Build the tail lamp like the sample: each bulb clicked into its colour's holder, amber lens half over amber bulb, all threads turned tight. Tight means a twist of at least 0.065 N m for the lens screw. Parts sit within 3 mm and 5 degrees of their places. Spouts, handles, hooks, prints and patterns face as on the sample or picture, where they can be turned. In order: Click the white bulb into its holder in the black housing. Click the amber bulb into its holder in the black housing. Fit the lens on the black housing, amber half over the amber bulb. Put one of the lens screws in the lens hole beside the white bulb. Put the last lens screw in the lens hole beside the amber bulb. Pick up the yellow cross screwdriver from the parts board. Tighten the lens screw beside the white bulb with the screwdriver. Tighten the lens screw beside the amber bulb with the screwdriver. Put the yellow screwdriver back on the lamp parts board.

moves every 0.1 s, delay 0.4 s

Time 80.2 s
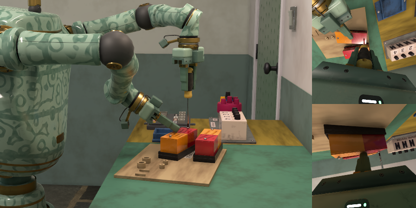C510 R517581604583556501498501600000e476515540 L525550615501600499579500562030e493497681

L501504499500560500500
L501504500500560500500
L501503500500560500500
L501503500500560500500
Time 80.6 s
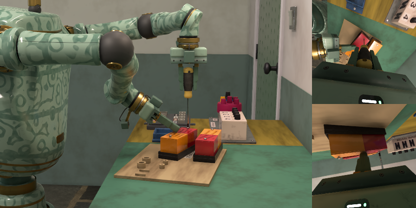C510 R517581604583556501498501600000e476515540 L525550616501600499594499466030e494505681

L501503500500559500500
L501503500500560500500
L501503500500560500500
L501503500499560500500e500513499
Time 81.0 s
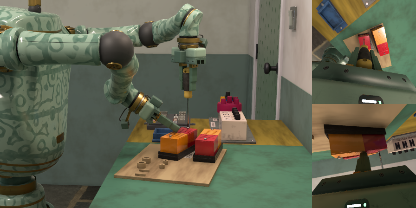C510 R517581604583556501498501600000e476515540 L525550616500600499543499410030e495512680

L502503500499560500500e500507501
L502503500500559500500e500504501
L502503500500555500500e500502501
L501503500500535500500
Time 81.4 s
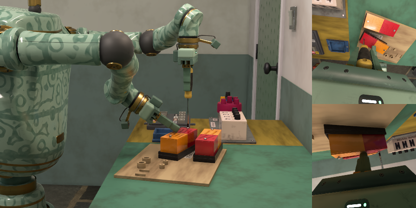C510 R517581604583556501498501600000e476515540 L525550616500600500456500410030e495518679

L501503500
hold
hold
L501499500
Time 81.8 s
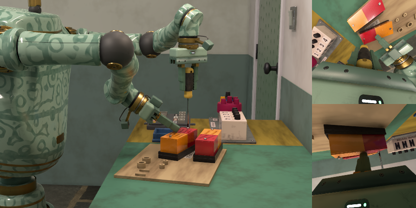C510 R517581604583556501498501600000e476515540 L525550616500600499404500473030e495519679

L501496500499497500500
L501496500499476500500
L500498499500454500500
L500499499500444500500
L500500500499442500500
